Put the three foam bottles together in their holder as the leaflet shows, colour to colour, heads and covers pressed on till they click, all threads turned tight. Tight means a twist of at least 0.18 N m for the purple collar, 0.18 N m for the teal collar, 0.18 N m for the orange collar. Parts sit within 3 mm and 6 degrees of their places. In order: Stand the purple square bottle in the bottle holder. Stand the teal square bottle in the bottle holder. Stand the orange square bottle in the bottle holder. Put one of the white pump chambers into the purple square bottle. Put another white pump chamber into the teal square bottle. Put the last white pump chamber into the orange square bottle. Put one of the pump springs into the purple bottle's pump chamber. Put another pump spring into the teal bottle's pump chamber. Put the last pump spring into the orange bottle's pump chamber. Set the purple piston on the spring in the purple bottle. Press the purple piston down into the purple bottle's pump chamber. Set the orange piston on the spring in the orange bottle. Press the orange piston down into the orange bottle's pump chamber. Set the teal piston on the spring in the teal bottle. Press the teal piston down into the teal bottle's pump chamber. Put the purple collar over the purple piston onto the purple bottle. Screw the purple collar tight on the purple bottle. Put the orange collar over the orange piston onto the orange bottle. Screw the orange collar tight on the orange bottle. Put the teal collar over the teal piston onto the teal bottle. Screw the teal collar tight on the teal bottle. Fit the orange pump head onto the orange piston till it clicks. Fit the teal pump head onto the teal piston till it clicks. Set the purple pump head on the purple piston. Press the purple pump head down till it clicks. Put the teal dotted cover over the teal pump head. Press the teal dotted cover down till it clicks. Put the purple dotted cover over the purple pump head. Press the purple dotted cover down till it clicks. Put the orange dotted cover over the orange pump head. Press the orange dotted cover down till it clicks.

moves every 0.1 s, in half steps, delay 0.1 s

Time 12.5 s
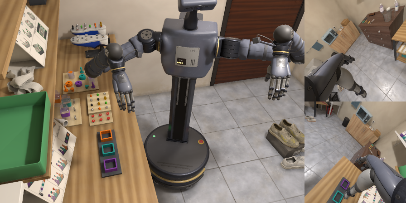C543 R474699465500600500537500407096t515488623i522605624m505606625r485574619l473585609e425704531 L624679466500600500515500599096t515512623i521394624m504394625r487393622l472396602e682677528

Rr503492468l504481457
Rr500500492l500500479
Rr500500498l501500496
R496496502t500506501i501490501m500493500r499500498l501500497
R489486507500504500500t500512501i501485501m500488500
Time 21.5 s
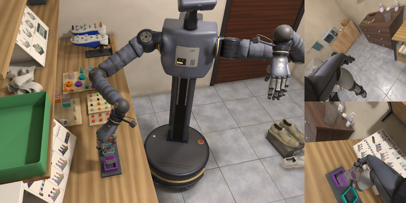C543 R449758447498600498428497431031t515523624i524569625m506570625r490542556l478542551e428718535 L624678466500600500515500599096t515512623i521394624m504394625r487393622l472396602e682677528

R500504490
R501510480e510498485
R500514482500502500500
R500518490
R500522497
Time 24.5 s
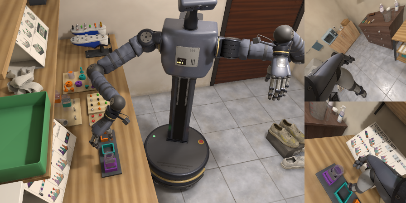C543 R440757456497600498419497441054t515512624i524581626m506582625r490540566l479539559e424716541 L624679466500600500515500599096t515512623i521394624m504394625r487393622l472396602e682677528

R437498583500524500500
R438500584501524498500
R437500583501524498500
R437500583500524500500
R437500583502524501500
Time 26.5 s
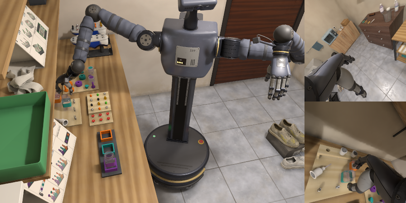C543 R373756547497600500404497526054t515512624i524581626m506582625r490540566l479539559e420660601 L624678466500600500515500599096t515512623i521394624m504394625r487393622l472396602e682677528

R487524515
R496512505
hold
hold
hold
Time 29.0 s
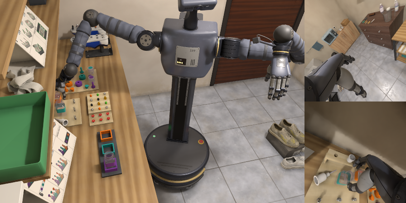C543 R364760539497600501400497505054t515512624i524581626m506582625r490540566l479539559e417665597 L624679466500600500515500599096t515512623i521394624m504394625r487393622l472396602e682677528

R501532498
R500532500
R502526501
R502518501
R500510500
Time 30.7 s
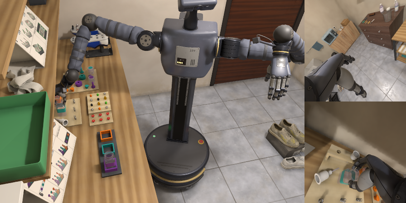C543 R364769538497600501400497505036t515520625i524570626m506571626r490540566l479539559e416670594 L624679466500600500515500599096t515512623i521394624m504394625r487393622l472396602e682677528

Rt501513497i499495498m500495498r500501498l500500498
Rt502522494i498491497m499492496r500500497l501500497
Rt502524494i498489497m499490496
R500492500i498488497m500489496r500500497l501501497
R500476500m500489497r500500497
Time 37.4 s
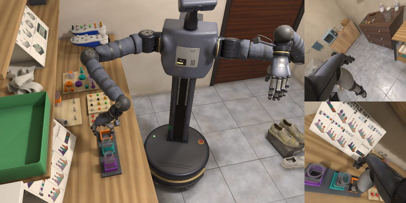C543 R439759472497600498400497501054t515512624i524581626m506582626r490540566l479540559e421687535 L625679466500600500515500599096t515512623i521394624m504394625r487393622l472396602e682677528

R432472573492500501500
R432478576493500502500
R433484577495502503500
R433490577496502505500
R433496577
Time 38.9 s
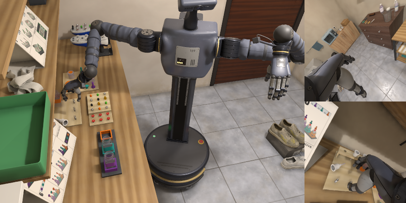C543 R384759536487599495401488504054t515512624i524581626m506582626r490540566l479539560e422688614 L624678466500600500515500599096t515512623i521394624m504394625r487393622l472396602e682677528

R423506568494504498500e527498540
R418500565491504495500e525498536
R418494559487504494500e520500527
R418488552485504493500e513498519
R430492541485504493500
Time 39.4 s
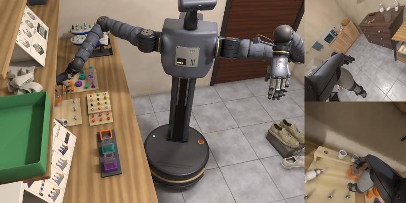C543 R363760554491599488401491508054t515512624i524581626m506582626r490540566l479539560e429687625 L624679466500600500515500599096t515512623i521394624m504394625r487393622l472396602e682677528

R451502527488502493500
R473506514493502496500
R491504505
hold
hold
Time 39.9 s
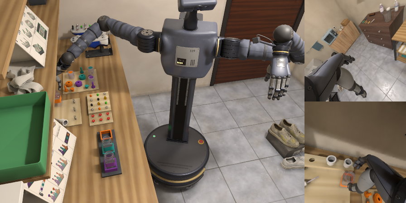C543 R352760560495598480401497510054t515512624i524581626m506582626r490540566l479539560e429687625 L624678466500600500515500599096t515512623i521394624m504394625r487393622l472396602e682677528

R500500500
hold
R500506500
R503518497
R503528497
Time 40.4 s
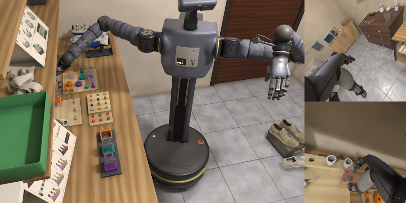C543 R352761560495598480401497511054t515512624i524581626m506582626r490540566l479539560e429687625 L624679466500600500515500599096t515512623i521394624m504394625r487393622l472396602e682677528

R500532497
R498528499
R500524500
R502516501
hold
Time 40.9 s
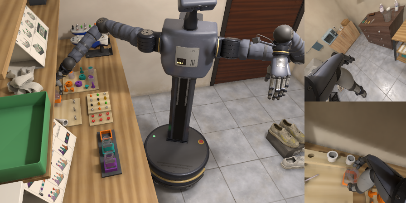C543 R352769560495598480401497510054t515512624i524581626m506582626r490540566l479539560e428689623 L624679466500600500515500599096t515512623i521394624m504394625r487393622l472396602e682677528

hold
hold
Rt500505500i499495500m500495500
hold
Rt500505500i500495500m500495500
Rt500504500i500495500m500495500
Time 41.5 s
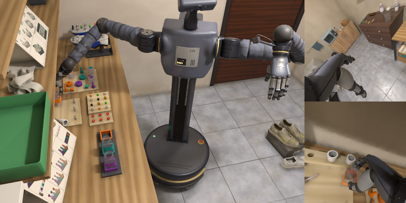C543 R352769560495598480401497511046t515516624i523577626m506577626r490540566l479539560e427689623 L624679466500600500515500599096t515512623i521394624m504394625r487393622l472396602e682677528

Rt500504500i500494500m500494500
Rt500504500i500494500m500494500
Rt500504500i500494500m500494500
Rt500499500i500494500m500499500
Ri500494500
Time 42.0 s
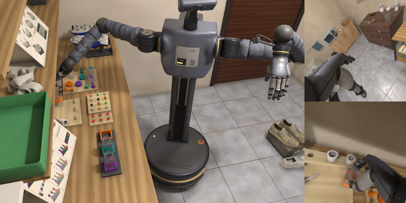C543 R352769560495598480401497511036t515519625i524569626m506571626r490540566l479539560e428689623 L624679466500600500515500599096t515512623i521394624m504394625r487393622l472396602e682677528

Rt500506499i500498499m500496498
Rt501517497i499495498m500492497r500501498l500501498
Rt502525494i499492497m500489496r500500497l501500497
R500492500t502525494i498490497m500488496l501501497
R500478500m500487496r500500497l501501497
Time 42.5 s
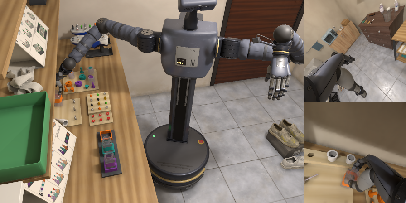C543 R352769560495598480401497511033t515521624i524567625m506570625r490540564l479539558e428689623 L624679466500600500515500599096t515512623i521394624m504394625r487393622l472396602e682677528

R509466495500498500500i498489497r500500497
R526464485499498502500i499489497l500500498e515498520
R547464471499498504500m499487495r500500497l500500498
R568466455499498507500
R580472444499498507500r500501497l500501498
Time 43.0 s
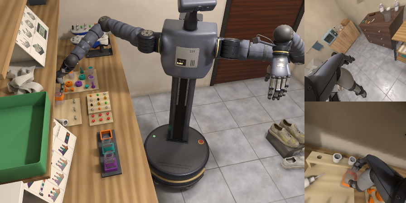C543 R359760555493598479401494509032t515521624i524567625m506570626r490540560l479540554e430688626 L624678466500600500515500599096t515512623i521394624m504394625r487393622l472396602e682677527

R582476438498498506500
R579480433498498506500e488512483
R575484427499500504500r500501498l500501498e477514471
R572488422500500503500
R568492418502502501500
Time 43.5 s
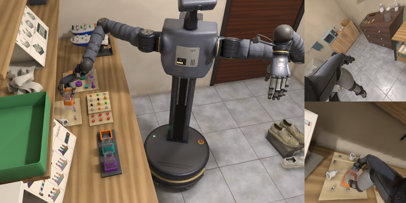C543 R381754537487597478401489509032t516521624i524567625m506570626r490541557l478542552e428690624 L624678466500600500515500599096t515512623i521394624m504394625r487393622l472396602e682677528

R564492416t501523494r499502499
R563496414501504498500
R566498417501504496500
R569500420501502496500
R574502426501500496500
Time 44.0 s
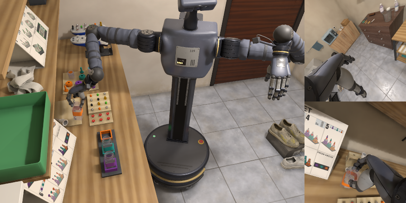C543 R399753514487597479401489511032t516521624i524567625m506570626r490543555l478542551e416689601 L624679466500600500515500599096t515512623i521394624m504394625r487393622l472396602e682677528

R580504434502498494500
R588504443502496494500
R594506453501494493500
R594510461499492494500e500492415
R591512469499490494500e503490417
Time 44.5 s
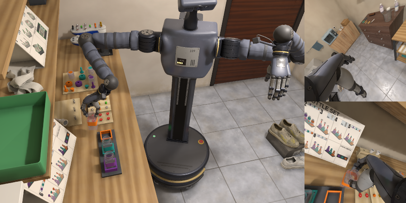C543 R423754497492598480401494508032t516521624i524567625m506570626r490543555l478542551e411688574 L624679466500600500515500599096t515512623i521394624m504394625r487393622l472396602e682677528

R575518479499492494500
R550520487501496496500
R526518493
R510508498498498499500t500522494i499490497
hold
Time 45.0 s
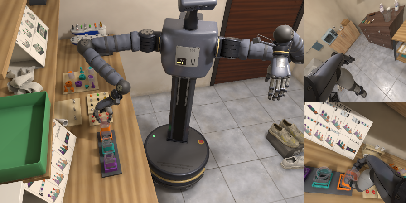C543 R438759493496598480400497503032t516521624i524567625m506570626r490543555l478542551e413687557 L624679466500600500515500599096t515512623i521394624m504394625r487393622l472396602e682677528

hold
hold
R497504497500494500500
R493508496502488501500
R493512499502488501500
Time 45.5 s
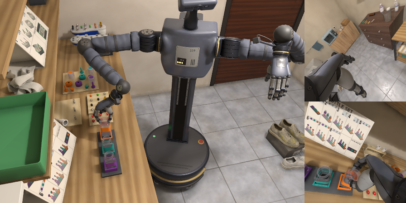C543 R437759492497598479400497500031t515522624i524566625m506570626r490543555l478542551e413687558 L624679466500600500515500599096t515512623i521394624m504394625r487393622l472396602e682677528

R496514499
R498516499
R500514500
R500508500
hold
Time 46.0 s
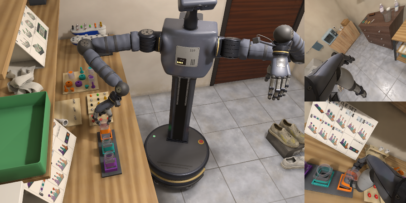C543 R436763492497598479400496496031t515522624i524566625m506570626r490543555l478542551e413688559 L624679466500600500515500599096t515512623i521394624m504394625r487393622l472396602e682676528

R500504500
R500504500
R500506500
R500514500i498491498m500486494
R500522500
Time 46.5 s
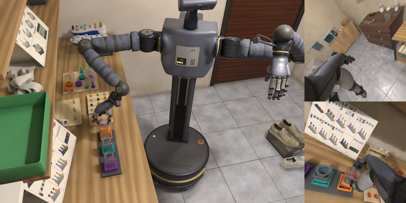C543 R437763492497598479400496496030t514522624i524565625m506570626r490543555l478542551e413689559 L624679466500600500515500599096t515512623i521394624m504394625r487393622l472396602e682677528

R498528499
R498534496t503521495i498490497m500487496
R498532496
hold
hold
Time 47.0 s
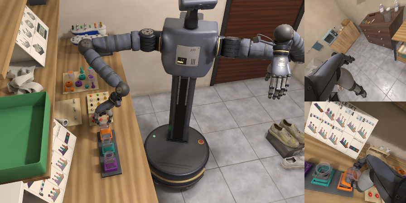C543 R437765493498598478400497496030t512525623i524567625m506573626r490543555l478542551e413689558 L625678467500600500515500599096t515512623i521394624m504394625r487393622l472396602e682676528

hold
R498514496
R500504497
R500494497504498501500
R503488497507496504500
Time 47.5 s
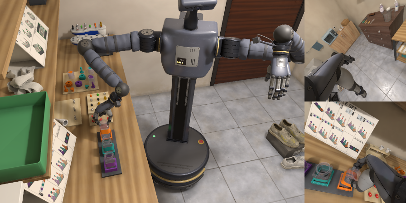C543 R437764493498598479400497495030t513524623i524566625m506572626r490543555l478542551e413689559 L624679466500600500515500599096t515512623i521394624m504394625r487393622l472396602e682677528

R505486494515494507500e505486468
R506490489524492509500e510488456
R505494488521492509500e509492461
R504498493515494507500t501521494
R501498496509496505500
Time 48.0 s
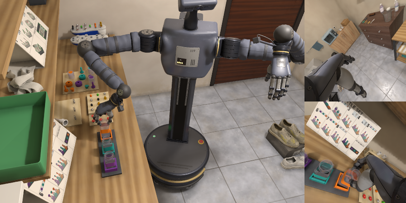C543 R438762491493600494401492488030t515523624i523566625m506571626r490543555l478542551e414687552 L624678466500600500515500599096t515512623i521394624m504394625r487393622l472396602e682677528

hold
hold
hold
R500498500498496496500t500521494i499490497
R500500500497492495500
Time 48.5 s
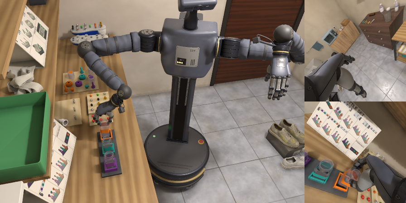C543 R438762491492600497401491486030t514524624i523566625m506571626r490543555l478542551e415687549 L624678466500600500515500599096t515512623i521394624m504394625r487393622l472396602e682677528

R499504502497492495500
R500508503
R500510500
R501512498
hold
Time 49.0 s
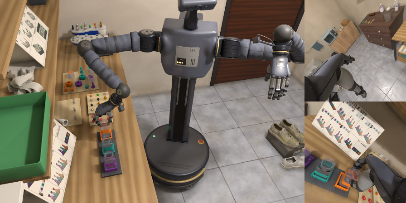C543 R438763491495600495402494482030t513524624i524566625m506571626r490543555l478542551e414687553 L624678466500600500515500599096t515512623i521394624m504394625r487393622l472396602e682677528

hold
hold
R499504504
R499498502
R499496502497500500500
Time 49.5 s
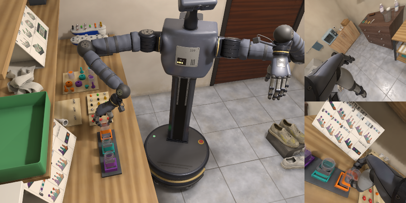C543 R438763491495600495402494482030t513524623i524566625m506571626r490543555l478542551e414687552 L624679466500600500515500599096t515512623i521394624m504394625r487393622l472396602e682677528

R500496503493502499500
R502496504492504501500
R502496504492504501500
R502498501494502501500
R502500501
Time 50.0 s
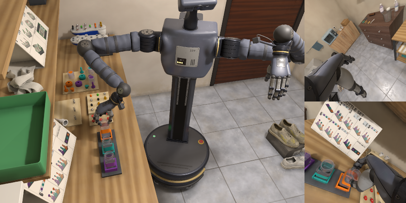C543 R438762491494599489401493484030t513524623i524566625m506572626r490543555l478542551e414687554 L624678466500600500515500599096t515512623i521394624m504394625r487393622l472396602e682677528

hold
hold
R499504502
R499508502
R499510502
R500510500
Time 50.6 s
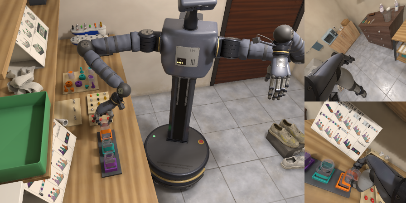C543 R438763491494599489401492485030t513524623i524566625m506572626r490543555l478542551e414688554 L624679466500600500515500599096t515512623i521394624m504394625r487393622l472396602e682677528

Rt500521494i498491498m500488496
hold
R502500501
hold
R500502500
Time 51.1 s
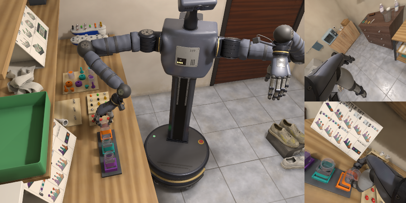C543 R438764491494599488401492485030t512524623i524566625m507572626r490543555l478542551e414688554 L624679466500600500515500599096t515512623i521394624m504394625r487393622l472396602e682677528

R500510500
R500518500
R498520499
R497518497
R498510499
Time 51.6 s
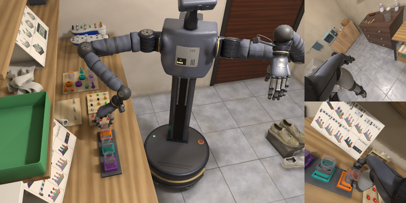C543 R438768491494599489401492485030t512524623i524566625m507572626r490543555l478542551e414689553 L624679466500600500515500599096t515512623i521394624m504394625r487393622l472396602e682677528

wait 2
Rt501516496i499493498m500490497
Rt500505499i500498499m500497499
Rt500499500i500501500m500501500
Rt500498500i500502500m500502500
Rt500497500i499503500m500503500
Rt500496500i500504500m500504500
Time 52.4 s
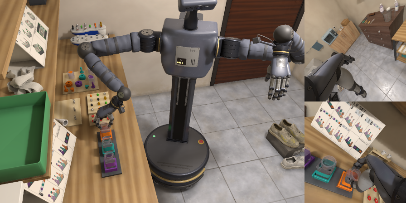C543 R438768491494599488401492485034t512522623i524568625m507574626r490543555l478542551e414690552 L624679466500600500515500599096t515512623i521394624m504394625r487393622l472396602e682677528

R500502500t501488500i500514499m500509499r500498504l500498504
Rt502489501i500512500m500506499l500499503
Rt502494501i500508500r500498507l501498506
Rr500500504l500500503
R500498500t501501500r500500502l500500503
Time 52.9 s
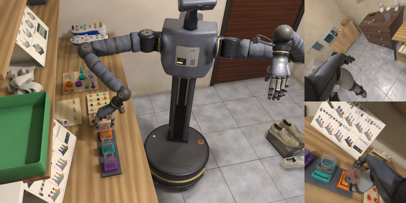C543 R438769491494599489401492484056t514511624i524582625m507582625r490541560l478540555e414690552 L624679466500600500515500599096t515512623i521394624m504394625r487393622l472396602e682677528

R500490500t501501500r500500502l500500502
R500484500r500500502
R500482500r500500502
R500484500r500500502l501500501
R500490500
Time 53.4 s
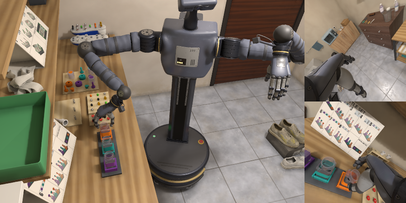C543 R438766491494599488401492485055t515512624i524582625m507582625r490541564l478540558e414689553 L624679466500600500515500599096t515512623i521394624m504394625r487393622l472396602e682677528

hold
Rr500499501l500499501
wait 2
Rt500498501i499503501m499495498
Rt500490501i496511501m498482489
Rt500482500i494519500m499468472
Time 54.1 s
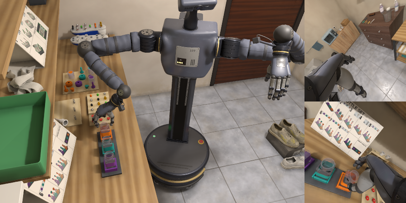C543 R438765491494599489402492484055t515511625i523584626m506579624r490540566l478539560e414689554 L624679466500600500515500599096t515512623i521394624m504394625r487393622l472396602e682677528

Rt500480498i493519497m500469460
Rt501485498i495512497m502481462
Rm501494478
Rt500497499m500499491
Rm500500497
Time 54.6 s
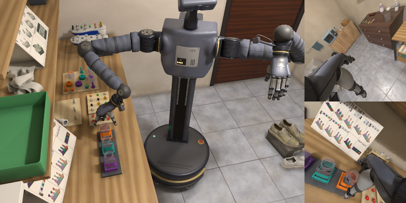C543 R438765491494599489402492484070t515488623i516602625m506544576r490540566l478539560e414689554 L624679466500600500515500599096t515512623i521394624m504394625r487393622l472396602e682677528

hold
hold
R495482506503498500500t500509502i499496501
R489466514508494499500t500517502i499488501
R474466528518488500500t500516501
R458474541527482499500t500511500i500492499
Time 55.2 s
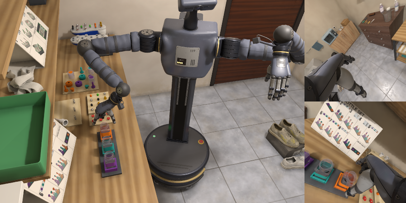C543 R437761492495599491402493482060t515496624i515597626m506544574r490540566l478539560e413688557 L624679466500600500515500599096t515512623i521394624m504394625r487393622l472396602e682677528

R446486549527478499500t500510500i500493499
R440496551524476502500t500506500i500491500
R433502553523474503500t500505500i500495500
R426508555522474505500t500503500i500495500
R422514557518472507500t500503500i500496500
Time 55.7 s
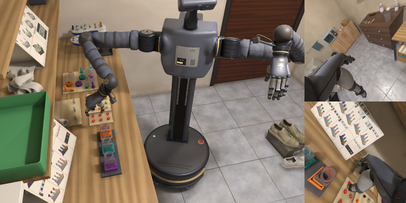C543 R422758506494599514408499461037t515511625i515583626m506544574r490540566l478539560e412688578 L624679466500600500515500599096t515512623i521394624m504394625r487393622l472396602e682677528

R419518555515472510500t500503500e519516591
R417522551514470511500t500501500i500497500
R416524542512470510500t500509499i501490499m500500498r500500498l501500498
R417528535513470513500t500503500i500496500m500500499r500500499l501500500
R420532522511470515500t500499500i500502500m500500501r500500501
